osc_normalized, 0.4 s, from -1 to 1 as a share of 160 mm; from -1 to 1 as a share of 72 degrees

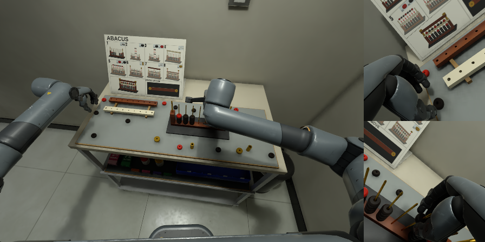R 568 -120 136, 1 0 -100, 99 -15 1, 17, tips 17 28 124, 25 61 125, 6 60 124, -13 42 61. L 672 420 70, 1 0 -100, -99 15 -1, 34, tips 17 -22 124, 26 -72 124, 6 -72 124, -13 -40 67. Camera 125 -2 635, 62 -2 -79, -3 -100 0

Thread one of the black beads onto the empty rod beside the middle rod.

[0.001, 0.000, 0.111, 0.000, 0.001, 0.014, 0.59, 0.006, -0.045, 0.008, 0.000, 0.024, 0.005, 0.000, 0.025, 0.007, 0.000, 0.000, 0.000, 0.000, 0.000, 0.000, 0.000, 0.000, 0.000, 0.29, 0.000, 0.000, 0.000, 0.000, 0.000, 0.000, 0.000, 0.000, 0.000, 0.000, 0.000, 0.000]
